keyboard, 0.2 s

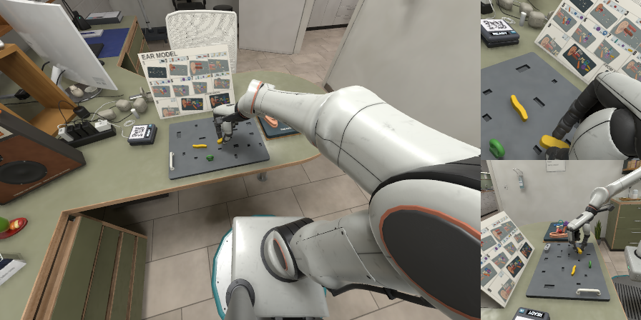R -77 517 467, -16 98 -8, -52 -2 85, 3, tips 21 48 177, 23 81 179, 9 63 94, -14 58 83, -30 58 75. Camera 602, 0 83 56, 100 0 0

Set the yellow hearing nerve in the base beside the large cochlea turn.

> d36 r18 w16 x3 middle 0 0 -2 ring 0 0 -1 little 0 1 -1
